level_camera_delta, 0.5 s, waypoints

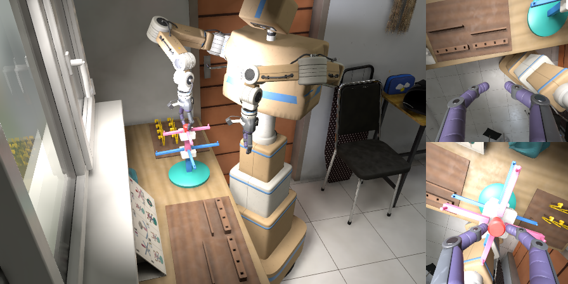R -128 880 1421, 0 100 -1, -53 1 85, 30, tips 0 -24 146, 0 23 146. L 129 828 1167, -1 100 0, -11 0 99, 27, tips 0 22 146, 0 -22 147. Base. Camera 1177, 0 57 82, 100 1 0

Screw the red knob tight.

R501500499500500500512t500494500i500506500 L501500499500500500501t500500500i500501499 B500500501
